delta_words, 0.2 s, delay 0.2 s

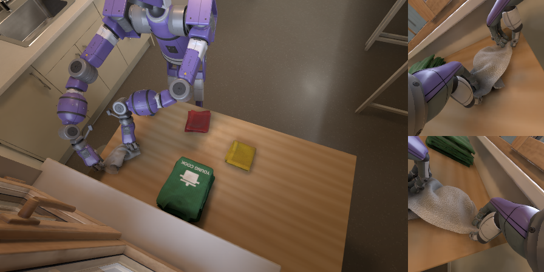R -601 979 345, 0 100 -1, 54 -1 -84, 17, tips 15 31 124, 21 62 125, 4 62 125, -12 64 121. L -454 979 447, 0 100 -1, -7 1 100, 16, tips 15 -31 124, 21 -62 125, 4 -62 125, -13 -61 122. Base. Camera 1816, -7 90 44, 100 8 0

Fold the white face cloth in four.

R right 3 down 2 near 4 tipaway 0 close 12t500506500i500493500m500493500r500493500 L right 1 down 2 near 4 tipaway 0 close 12t500495500i500509500m500507500r500510500 B500500500
